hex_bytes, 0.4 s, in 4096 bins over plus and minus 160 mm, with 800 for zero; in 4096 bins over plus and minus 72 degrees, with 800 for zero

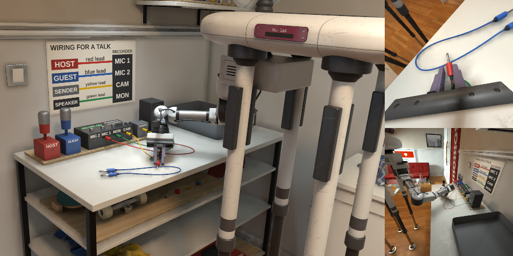R -106 584 1441, 2 70 -71, -100 0 -3, 20. Base. Camera 600, 2 29 96, 100 -5 0

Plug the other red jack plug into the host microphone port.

87780D7967F97FC802FFF800800800
